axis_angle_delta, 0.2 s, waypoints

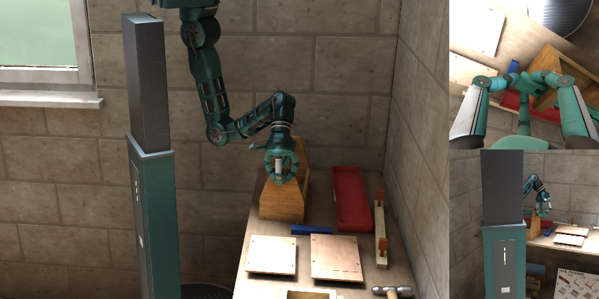R 226 -305 182, 3 -2 -100, 57 82 0, 27, tips 0 -18 149, 20 12 151, -21 12 152. Base. Camera -508 -1660 921, 34 86 -38, 93 -38 -1

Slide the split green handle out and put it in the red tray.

position: -2.1 -2.4 0.0; gripper: 1.2; thumb: 0.0 0.3 -0.1; index: -1.2 -0.7 -0.6; middle: 1.3 -0.7 -0.6
base: -0.1 0.0 0.0
